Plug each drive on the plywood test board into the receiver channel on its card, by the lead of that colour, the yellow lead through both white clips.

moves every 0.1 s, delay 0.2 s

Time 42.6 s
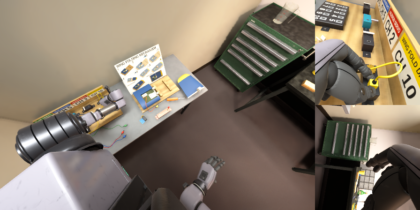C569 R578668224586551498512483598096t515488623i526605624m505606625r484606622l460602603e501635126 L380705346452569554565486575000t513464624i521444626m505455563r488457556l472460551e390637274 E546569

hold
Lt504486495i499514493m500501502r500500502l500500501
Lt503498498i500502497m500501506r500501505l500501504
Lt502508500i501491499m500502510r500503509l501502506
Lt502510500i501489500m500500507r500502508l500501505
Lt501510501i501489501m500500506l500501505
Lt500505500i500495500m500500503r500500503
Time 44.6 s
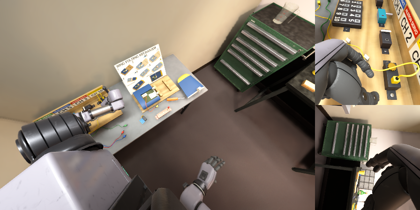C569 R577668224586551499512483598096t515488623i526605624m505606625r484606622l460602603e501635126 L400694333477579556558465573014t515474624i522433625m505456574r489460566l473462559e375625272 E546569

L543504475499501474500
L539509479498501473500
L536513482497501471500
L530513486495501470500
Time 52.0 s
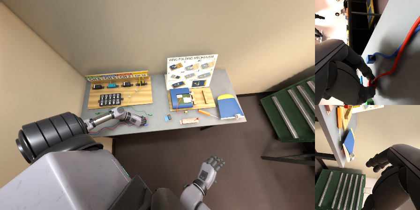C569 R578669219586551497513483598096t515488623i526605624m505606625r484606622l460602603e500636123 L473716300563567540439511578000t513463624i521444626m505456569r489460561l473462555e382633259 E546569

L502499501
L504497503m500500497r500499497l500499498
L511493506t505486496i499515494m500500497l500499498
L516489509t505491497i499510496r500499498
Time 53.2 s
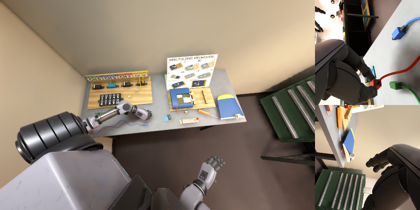C569 R578669219586551497513483598096t515488623i526605624m505606625r484606622l460602603e500636122 L482704310558572538445501583001t515465625i521443626m505455563r488458556l472460552e386636264 E546569

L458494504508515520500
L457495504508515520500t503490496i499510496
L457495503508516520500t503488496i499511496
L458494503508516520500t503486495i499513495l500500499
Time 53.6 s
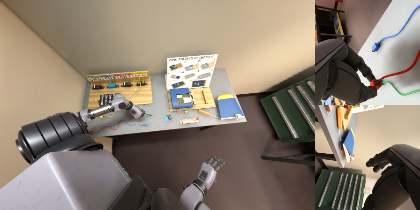C569 R578669219586551497513483598096t515488623i526605624m505606625r484606622l460602603e501636122 L464702311545582536466479592000t515465625i521443626m505455563r488458556l472460552e377626272 E546569

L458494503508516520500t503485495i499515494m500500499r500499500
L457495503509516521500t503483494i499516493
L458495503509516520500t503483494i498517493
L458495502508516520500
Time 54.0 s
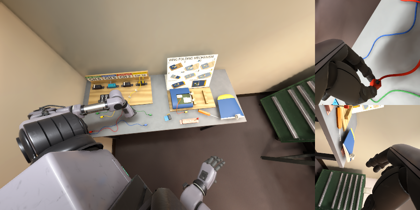C569 R578669219586551497513482598096t515488623i526605624m505606625r484606622l460602603e500636122 L444700312527588538501461592000t514464624i521444626m505455563r488457556l472460551e372617277 E546569

L459495502508515519500t504483494
L462496502507513518500
L471498501506510514500
L481499501504507510500
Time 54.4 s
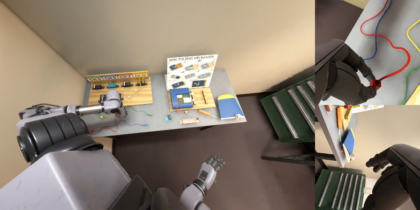C569 R578669219586551497513483598096t515488623i526605624m505606625r484606622l460602603e500636122 L427698314513589543530455584000t514464624i521444626m505455562r488457556l472460551e369613276 E546569

L489499500502504506500
Lt505485495i499514494
Lt504490497i499509496
Lt504492498i500508497
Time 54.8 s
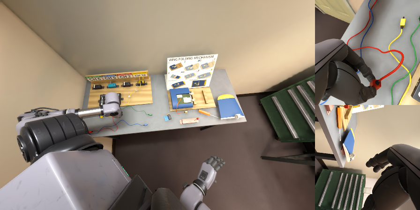C569 R578669219586551497513483598096t515488623i526605624m505606625r484606622l460602603e500636123 L423697314509589545538455581000t515464624i521444626m505455562r488457556l472460551e368614273 E546569

Lm500500501
Lt502492498l500500501
B504505500
B513515500
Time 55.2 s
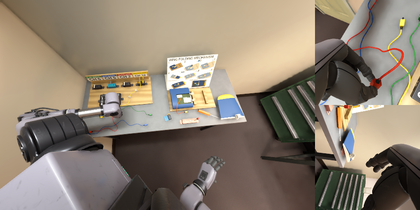C569 R578669219586551497513483598096t515488623i526605624m505606625r484606622l460602603e500636123 L423697314509589545537455581001t516465624i521443626m505455563r488457556l472460551e368615273 E546569

B523528500
B531538501
B534541501
B531537501
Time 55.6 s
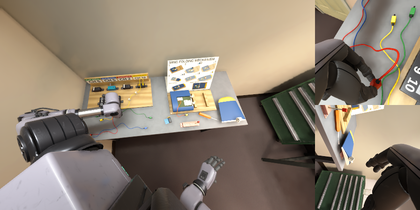C570 R580669226586551497514483597096t515488623i526605624m505606625r484606622l460602603e502636127 L426698322509589545538455581001t515465624i521443626m505455563r488457556l472460552e371615279 E546569

B522527500
B511514500
hold
hold
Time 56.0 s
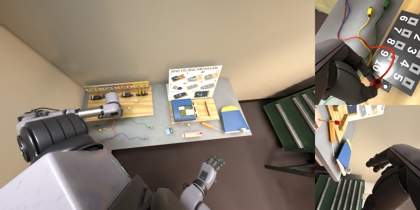C569 R578667221586551497514482597096t515488623i526605624m505606625r484606622l460602603e500634124 L424696317509589545538455581001t515465624i521443626m505455563r488457556l472460552e369613275 E546569

hold
hold
hold
L495499500501502502500
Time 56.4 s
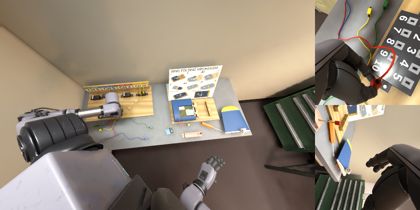C569 R579667218586551497514483597096t515488623i526605624m505606625r484606622l460602603e500634123 L424696314509589545538455581001t515465624i521443626m505455563r488457556l472460552e369613273 E546569

L489498501502504505500
L480497501503507509500
L471496501504510513500
L463496502506512516500
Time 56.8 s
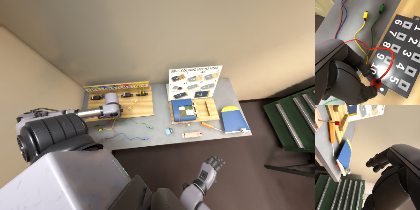C569 R579667219586551497514483597096t515488623i526605624m505606625r484606622l460602603e500634123 L419695315504588547547457577001t515465624i521443626m505455563r488457556l472460552e369613272 E546569

L458497502507514518500t501490497i499510497
L456500502507515520500t501488496i499512496
L456502502507515520500t502486495i499513494l500500499
L460504502507513518500t503485495i499515494m500500499
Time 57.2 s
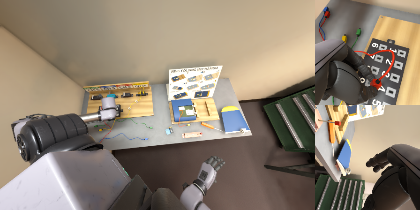C569 R579667219586551497514483597096t515488623i526605624m505606625r484606622l460602603e500634123 L401694316493583555571466561000t514464624i521443626m505455563r488457556l472460552e367613263 E546569

L465504501506512515500t504484494i499516493
L475503501505509511500t504483494i499517493
L483503500503506508500
Lt504486495i499515494
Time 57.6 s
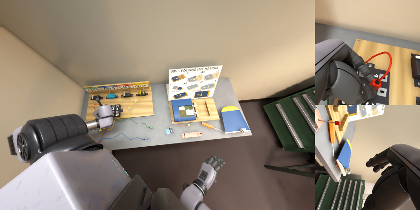C569 R579667218586551497514483597096t515488623i526605624m505606625r484606622l460602603e500634123 L388695317487577562585477547000t514464624i521443626m505455562r488457556l472460551e367614252 E546569

Lt503491497i499510496
L500500501t503493498i499508497
Lm500500501
L500499500l500500501
